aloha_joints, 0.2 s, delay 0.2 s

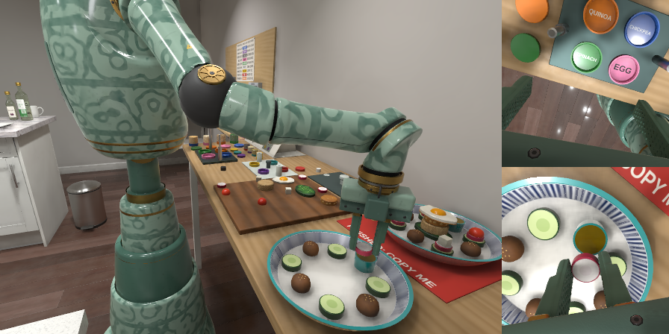R joints 10 50 1 64 81 -100 -33, 343 -598 71, 0 2 -100, 69 -73 -2, 29. L joints 31 76 -50 126 98 -98 76, 307 353 192, 0 0 -100, 0 -100 0, 110. Torso joints 526. Base. Camera -33 -863 357, 42 85 -32, 90 -44 2
[0.539, 1.331, -0.876, 2.196, 1.715, -1.705, 1.330, 1.00, 0.171, 0.875, 0.023, 1.121, 1.422, -1.753, -0.576, 0.26, 0.526, 0.000, 0.000, 0.000]

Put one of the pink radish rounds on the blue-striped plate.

[0.539, 1.331, -0.876, 2.196, 1.715, -1.705, 1.331, 1.00, 0.352, 0.847, -0.021, 0.750, 1.303, -1.582, -0.852, 0.23, 0.526, 0.000, 0.000, 0.000]
